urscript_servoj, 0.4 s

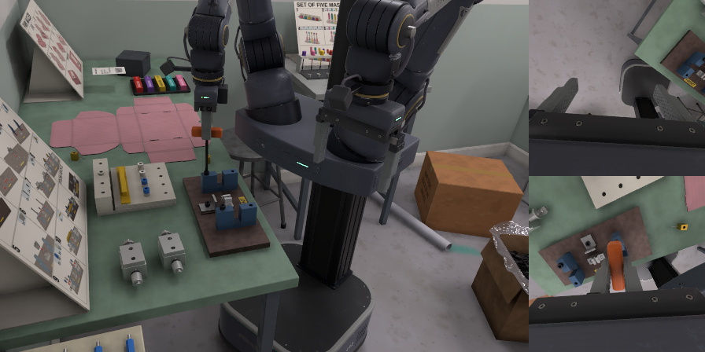R joints -45 26 -24 115 -11 49 77, 372 -86 181, 1 0 -100, -73 -69 0, 17. L joints 4 12 -1 93 -21 74 0, 433 318 287, 0 0 -100, 0 -100 0, 110. Torso joints 538. Base. Camera 995 594 633, -67 -53 -52, -66 75 7
servoj([-0.7904, 0.4618, -0.4208, 2.0078, -0.1925, 0.8499, 1.3487]) # right
rq_move(216) # right
servoj([0.0748, 0.2143, -0.0152, 1.6212, -0.3592, 1.2919, 0.0080]) # left
rq_move(0) # left
set_torso([0.538])
set_base([0.000, 0.000, 0.0000])

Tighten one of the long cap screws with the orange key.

servoj([-0.7761, 0.4433, -0.3956, 1.9985, -0.2082, 0.8774, 1.2581]) # right
rq_move(254) # right
